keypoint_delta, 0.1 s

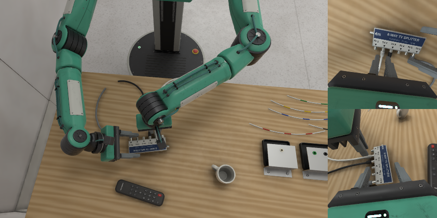R -101 784 176, 79 61 8, 10 0 -99, 64. L -30 783 233, 1 100 0, -99 1 -11, 16. Camera 838, 0 93 37, 100 0 0

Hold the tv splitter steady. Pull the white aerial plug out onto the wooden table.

R519507503499501503500500494 L502506501497500500497500500
